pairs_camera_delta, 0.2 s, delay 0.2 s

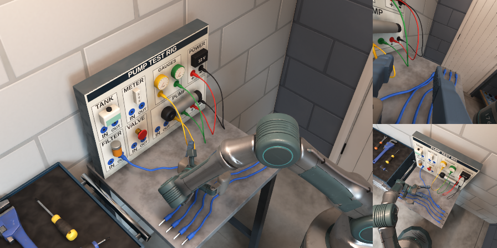R 99 104 1382, 54 -41 73, 83 35 -42, 82. Base. Camera 2057, 0 -70 -71

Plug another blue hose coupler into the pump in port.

position x=+43 y=+11 z=+12 rotation rx=-6.0 ry=+10.7 rz=+10.8 grip=+4 | base forward=+0 left=+0 turn_left=+0.0
